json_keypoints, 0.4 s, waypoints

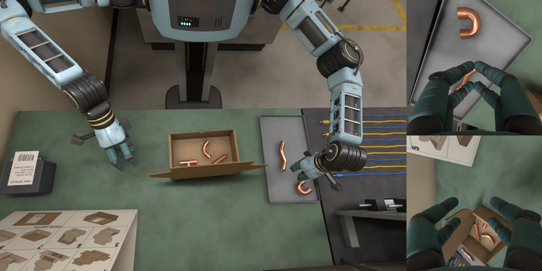R 536 -231 197, 51 21 -84, -78 -32 -55, 46, tips 19 -31 131, 19 32 131, -19 31 131, -19 -31 131. L 574 342 102, 0 0 -100, 49 -87 0, 0, tips 19 7 132, 19 -7 132, -19 -7 132, -19 6 131. Base. Camera 667 -48 795, -31 7 -95, 4 100 6
{"right": {"points": [475.3, -255.8, 297.5, 561.6, -220.3, 215.2, 510.1, -241.4, 178.9], "thumb": [18.6, -31.2, 130.9], "index": [18.6, 31.5, 130.9], "middle": [-18.6, 31.0, 130.8], "ring": [-18.6, -31.1, 130.9]}, "left": {"points": [574.3, 341.7, 222.2, 579.1, 333.4, 102.2, 569.3, 350.8, 102.3], "thumb": [19.0, 6.7, 131.5], "index": [18.6, -6.9, 131.5], "middle": [-18.6, -7.3, 131.7], "ring": [-18.6, 6.5, 131.4]}, "base": [0.0, 0.0, 0.000]}

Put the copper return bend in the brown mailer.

{"right": {"points": [475.7, -256.0, 297.3, 562.3, -220.3, 215.1, 510.3, -241.6, 178.5], "thumb": [18.6, -31.4, 131.0], "index": [18.6, 32.0, 130.6], "middle": [-18.6, 31.4, 130.6], "ring": [-18.6, -31.4, 130.7]}, "left": {"points": [583.4, 349.1, 220.2, 588.3, 340.8, 100.2, 578.0, 358.3, 100.3], "thumb": [19.0, 7.2, 131.0], "index": [18.6, -4.9, 130.1], "middle": [-18.6, -5.4, 130.2], "ring": [-18.6, 4.8, 129.9]}}
